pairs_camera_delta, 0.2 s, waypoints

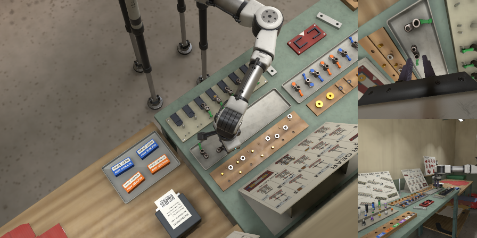R 162 87 1396, 5 36 93, -42 -84 35, 26. Base. Camera 2236, -5 -37 -93

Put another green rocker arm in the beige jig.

position x=+2 y=+6 z=+13 rotation rx=+0.0 ry=+0.0 rz=+0.0 | base forward=+0 left=+0 turn_left=+0.0
